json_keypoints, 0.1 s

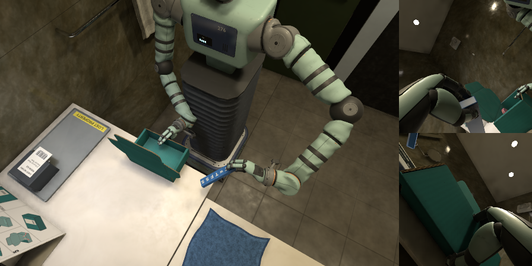R 442 -45 849, 97 -14 -22, 23 7 97, 49, tips 13 6 105, 18 78 107, 3 57 105. L 435 276 979, 27 -80 -53, -16 51 -85, 10, tips 13 -26 105, 20 -48 105, 3 -49 105. Base. Camera 737 351 1757, -41 -27 -87, -52 85 -2
{"right": {"points": [326.5, -28.4, 875.3, 434.4, -47.7, 815.4, 450.4, -42.6, 882.5], "thumb": [12.7, 5.8, 104.6], "index": [18.0, 78.1, 107.4], "middle": [3.5, 57.1, 105.0]}, "left": {"points": [403.4, 372.9, 1042.8, 433.0, 283.7, 966.6, 437.8, 268.8, 991.7], "thumb": [13.4, -26.4, 104.5], "index": [20.1, -47.8, 105.0], "middle": [3.2, -49.3, 104.9]}, "base": [0.0, 0.0, 0.000]}

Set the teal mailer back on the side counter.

{"right": {"points": [326.5, -28.4, 875.1, 436.1, -47.1, 822.3, 448.7, -43.2, 875.7], "thumb": [12.7, 8.8, 104.6], "index": [17.8, 77.1, 107.7], "middle": [3.5, 55.6, 105.0]}, "left": {"points": [403.3, 373.0, 1042.8, 433.7, 281.4, 970.8, 436.9, 271.3, 987.8], "thumb": [16.1, -47.8, 96.4], "index": [16.9, -33.8, 98.8], "middle": [3.3, -42.6, 101.6]}, "base": [0.1, -0.2, 0.000]}
